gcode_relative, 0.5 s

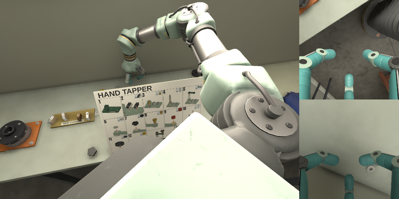R 552 -350 77, 0 0 -100, 52 86 0, 40, tips 0 -28 132, 24 14 132, -24 14 132. L 376 287 319, 0 0 -100, -51 -86 0, 59, tips 0 37 146, 32 -18 147, -33 -19 147. Base. Head -42 54. Camera 81 -49 651, 43 -39 -81, -67 -74 0

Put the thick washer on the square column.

T1 G91 G1 X55.8 Y52.4 Z-30.8 A-0.1 B-0.3 C15.1 S39.9
T2 G91 G1 X0.1 Y0.9 Z-0.2
